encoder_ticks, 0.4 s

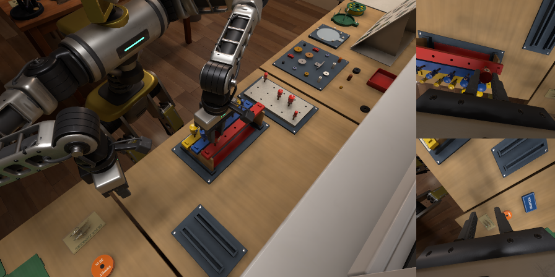R joints 103 74 -83 122 104 -105 -13, 340 -300 1023, 0 0 -100, 90 -44 0, 40. L joints 110 7 -105 88 111 -78 68, 416 -34 971, 0 -1 -100, -15 -99 1, 26. Torso joints 375. Base. Camera 635 -351 1527, -34 44 -83, 81 59 -2
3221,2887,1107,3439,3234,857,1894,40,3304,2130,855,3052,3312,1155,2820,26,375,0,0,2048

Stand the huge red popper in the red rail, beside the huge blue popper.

3221,2886,1107,3439,3234,857,1894,40,3303,2130,854,3053,3311,1156,2821,36,374,0,0,2048
